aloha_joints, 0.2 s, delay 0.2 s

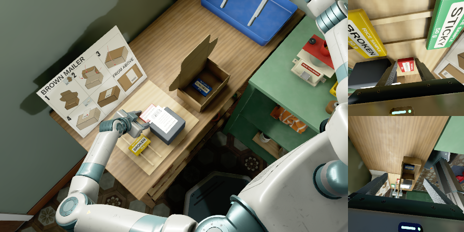R joints 63 47 -43 61 97 -105 -90, 672 -396 1152, -12 56 -82, -98 -20 0, 128. L joints 54 40 -87 85 91 -37 -46, 619 128 876, 14 -60 -79, 98 22 0, 65. Torso joints 914. Base. Camera 187 300 2069, 28 -22 -93, -60 -80 1
[0.939, 0.704, -1.516, 1.484, 1.595, -0.638, -0.810, 0.51, 1.099, 0.819, -0.755, 1.064, 1.686, -1.828, -1.570, 1.00, 0.914, 0.000, 0.000, 0.000]

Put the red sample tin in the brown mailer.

[0.937, 0.702, -1.516, 1.483, 1.596, -0.637, -0.811, 0.33, 1.100, 0.818, -0.755, 1.063, 1.686, -1.828, -1.570, 1.00, 0.914, 0.000, 0.000, 0.000]
